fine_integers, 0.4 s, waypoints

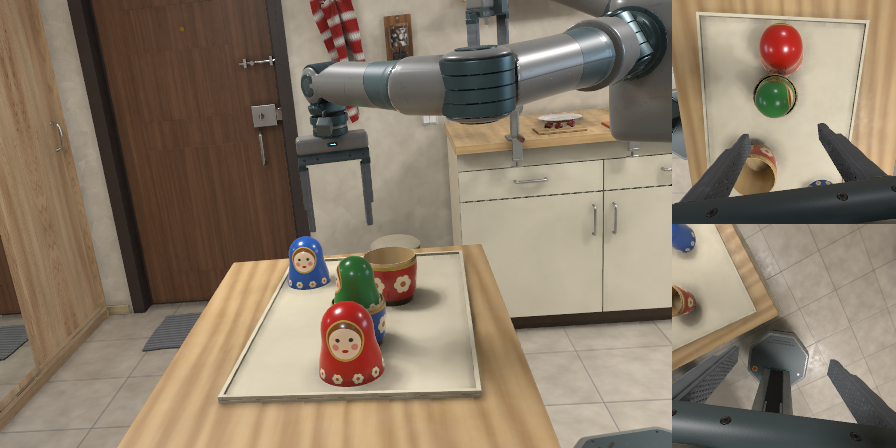R 442 12 1311, 0 0 -100, 0 -100 0, 128. L 444 614 1098, 0 0 -100, 72 69 0, 96. Base. Camera -365 1520 1461, 64 -71 -29, -76 -64 -11
44181,1212,131112,31392,-3,-25,12800,44363,61376,109799,12326,28892,-34,9626,0,0,0

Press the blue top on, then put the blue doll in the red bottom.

44262,1225,131082,31391,-4,-53,12800,58273,52833,107119,12354,28919,-38,9626,4,2,2
